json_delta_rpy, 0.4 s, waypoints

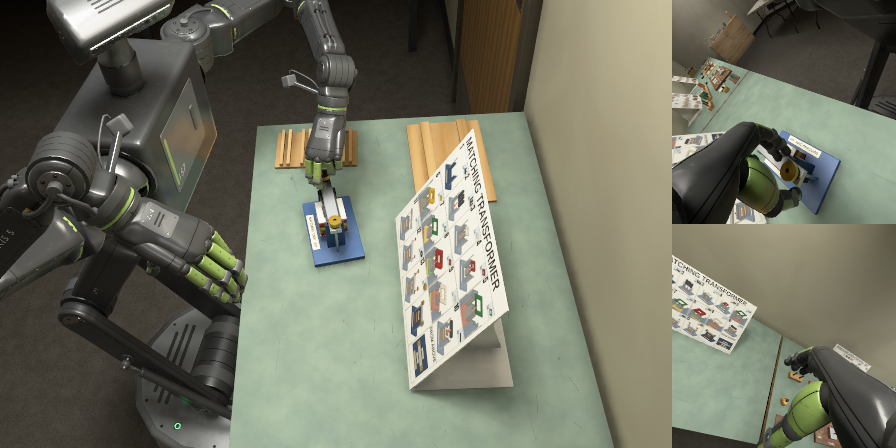R 286 -400 500, 0 0 -100, 100 0 0, 96, tips 15 -12 123, 21 106 124, 4 106 125, -13 107 122, -28 104 102. L 315 146 126, 5 3 -100, 15 99 4, 43, tips 15 -18 124, 24 -75 125, 6 -76 125, -10 -41 61, -22 -40 55. Base. Camera 610 -888 1234, -17 62 -77, 98 19 -6

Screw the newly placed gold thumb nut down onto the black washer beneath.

{"right": {"position": {"x": 0.1, "y": 0.0, "z": 0.0}, "thumb": {"thumb_x": 0.0, "thumb_y": 0.1, "thumb_z": 0.0}, "index": {"index_x": 0.0, "index_y": -0.1, "index_z": 0.0}}, "left": {"position": {"x": 8.6, "y": 9.6, "z": 0.0}, "rotation": {"roll": -1.5, "pitch": 1.7, "yaw": -0.1}, "grip": 0.46, "thumb": {"thumb_x": 0.1, "thumb_y": 1.0, "thumb_z": 0.0}, "index": {"index_x": 0.0, "index_y": -0.8, "index_z": -0.1}, "middle": {"middle_x": 1.0, "middle_y": -0.2, "middle_z": 0.0}, "ring": {"ring_x": 0.0, "ring_y": -0.2, "ring_z": 2.8}, "little": {"little_x": -0.1, "little_y": -0.2, "little_z": 2.3}}, "base": {"forward": 0.0, "left": -0.1, "turn_left": 0.0}}
